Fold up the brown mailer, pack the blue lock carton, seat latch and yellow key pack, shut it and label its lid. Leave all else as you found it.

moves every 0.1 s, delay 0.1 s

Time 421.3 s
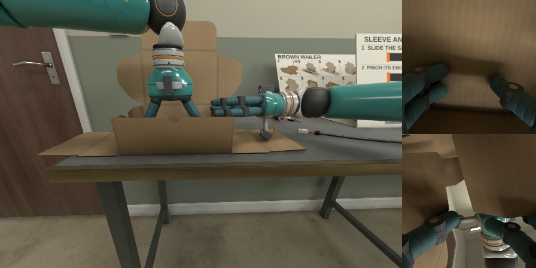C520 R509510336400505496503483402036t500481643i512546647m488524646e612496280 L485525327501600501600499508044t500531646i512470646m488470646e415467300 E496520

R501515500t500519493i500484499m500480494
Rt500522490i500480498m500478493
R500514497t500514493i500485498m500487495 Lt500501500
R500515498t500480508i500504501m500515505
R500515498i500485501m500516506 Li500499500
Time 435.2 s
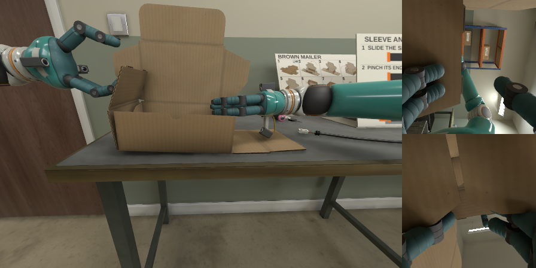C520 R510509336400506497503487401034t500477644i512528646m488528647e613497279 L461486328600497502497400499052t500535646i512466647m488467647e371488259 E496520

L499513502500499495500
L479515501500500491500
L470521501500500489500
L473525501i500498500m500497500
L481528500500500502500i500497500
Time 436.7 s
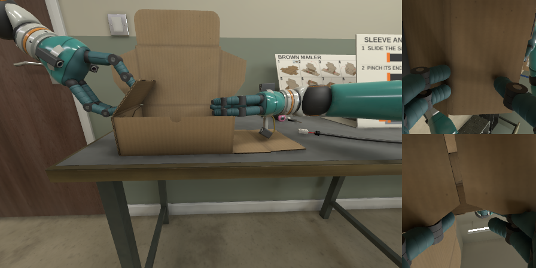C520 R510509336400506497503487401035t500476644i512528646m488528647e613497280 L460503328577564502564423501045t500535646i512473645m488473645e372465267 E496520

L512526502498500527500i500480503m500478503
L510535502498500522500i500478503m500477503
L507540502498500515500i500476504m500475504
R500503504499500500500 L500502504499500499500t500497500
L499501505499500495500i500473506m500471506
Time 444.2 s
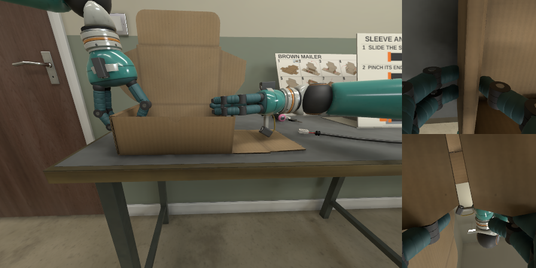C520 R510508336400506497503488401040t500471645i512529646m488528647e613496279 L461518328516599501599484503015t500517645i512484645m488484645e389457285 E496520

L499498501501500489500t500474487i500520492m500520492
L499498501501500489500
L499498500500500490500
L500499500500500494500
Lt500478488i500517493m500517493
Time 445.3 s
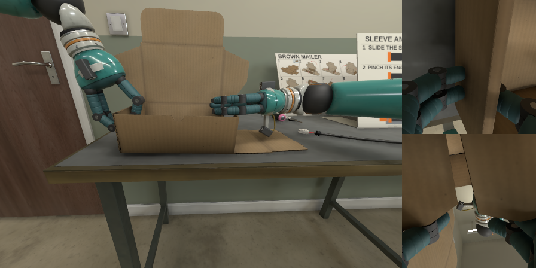C520 R510508336400506497503488401041t500471645i512529646m488528647e613496279 L460518328536593501593464503005t500512644i512489644m488489644e382460279 E496520

L500499501501500492500
L500498500501500492500
L500498500501500492500
L500498500501500493500t500475486
hold
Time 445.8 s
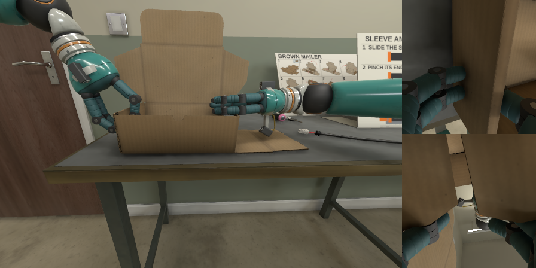C520 R510508336400506497503488401041t500471645i512529646m488528647e613496279 L460518328546589501589454503007t500513645i512489644m488489644e379462275 E496520

hold
L501499500500500502500
L502500500500500508500
L503501500500500510500
L502502500499500511500
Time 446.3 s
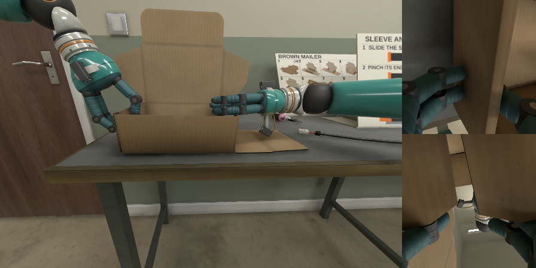C520 R510508336400506497503488401041t500471645i512529646m488528647e613496279 L461518328540592501591460503006t500512644i512489644m488489644e381461278 E496520

L501502500499500512500
L501503500499500513500
L502503500500500514500
L502503500500500514500e519490515
L502502500499500513500
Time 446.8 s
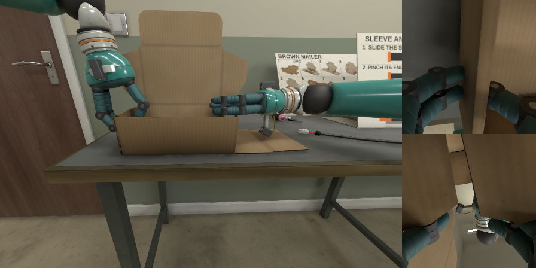C520 R510508336400506497503488401041t500471645i512529646m488528647e613496279 L461519328517599501598483503004t500510643i512489645m488489645e389458285 E496520

L502502500499500512500t500480488i500519491m500519491
L501502500500500508500
hold
hold
R500486499 Lt500482490
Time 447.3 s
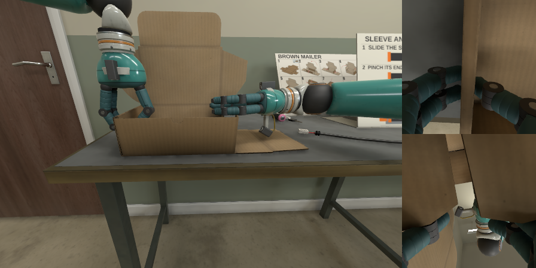C520 R510508336400506497503488401041t500471645i512529646m488528647e613496279 L461520328500600501600500503003t500509642i512488645m488488645e396455290 E496520

R499471496499501500500m500501500
R496465485500506499500t500499500i500501500
R491471472500511498500t500498500m500502500
R479483464500512498500
R466495461500511498500
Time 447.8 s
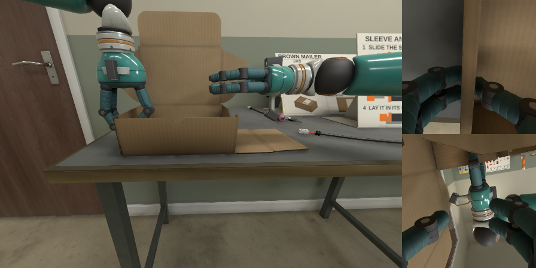C520 R507496329400508505494488401042t500470645i512529646m488529647e620488276 L461519328500600500600500503003t500509642i512488645m488489645e396455290 E496520

R457503464500508499500
R454507469500506500500
R451508474500505500500
R450509480500504499500
R449510489
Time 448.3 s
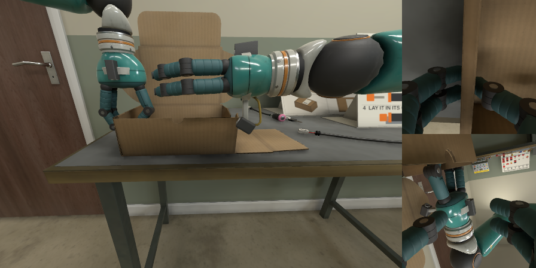C520 R485497312402509520479488403044t500469645i512530646m488530647e614481285 L461520328500600500600500503003t500509642i512488645m488489645e396455290 E496520

R451511497 Lt500482491i500520490m500520490
R457513501500500499500
R466515503
R481517503
R494516501
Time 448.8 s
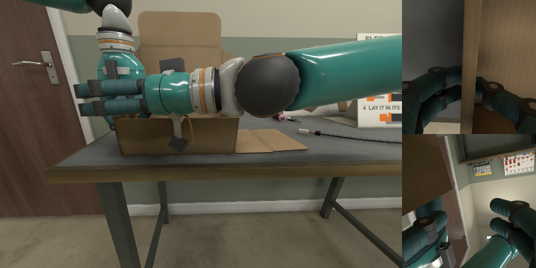C520 R461503310403510522477488403044t500469645i512530646m488530647e591484300 L461519328500600500600500503003t500509643i512489645m488489645e396455290 E496520

R500510501
hold
R501503500t500500501 L500501500
Rt500499501
R502500500t500495501i500504500m500504500
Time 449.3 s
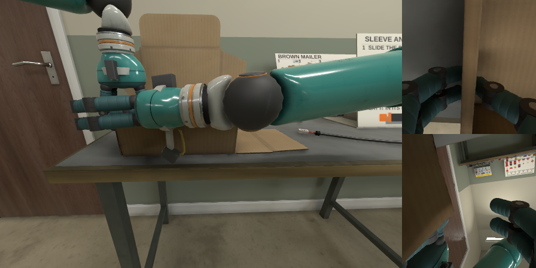C520 R459507310403510522477489403043t500470645i512530646m488530647e589488300 L461520328500600500600500503003t500509643i512489645m488489645e396455290 E496520

R511487499501500499500t500494500
R523473499504499498500t500494500
R540474499510498497500t500497500
R554485499515497495500t500500499
R561491499517496495500t500501500
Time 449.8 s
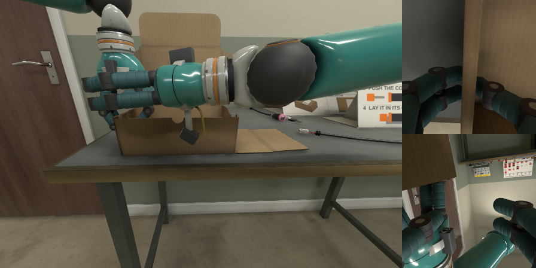C520 R469499310403512521478497402053t500464646i512533646m488534647e599478298 L461520328500600500600500503003t500510643i512489645m488489645e396455290 E496520

R560492499518495495500
R556494499520495494500
R550497499521496493500
R546499500523496492500 L499501500500500499500
R544501499525494492500 L498502500500500496500
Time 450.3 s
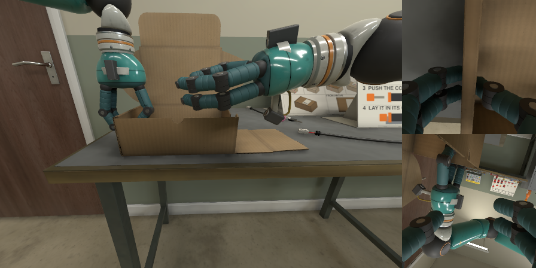C520 R502496308403517519489537408052t500465646i512533646m488534647e629475267 L461520328500600500600500503003t500510643i512489645m488489645e396455290 E496520

R541502499527494492500 L497502500500500493500t500482491m500520489
R539502500527494492500 L496503500500500493500
R539502500528494491500 L495503500500500493500
R539503500528495491500 L495504500500500493500
R539503500527495492500 L495504500500500493500
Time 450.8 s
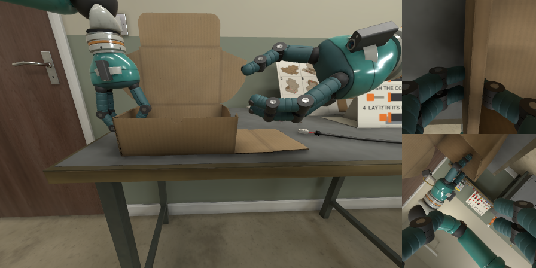C520 R522497307405524518507575434052t500465646i512533646m488534647e636479250 L460520328511599501599489503003t500511644i512490644m488490644e391457287 E496520

R539503500527494492500 L495504499500500492500t500480490i500517491m500518491
R539504500528494491500 L495505499500500492500
R539506500528494491500 L495505500500500493500
R533516502522496493500 L495505500500500493500
R524530505512498497500 L495505500500500493500
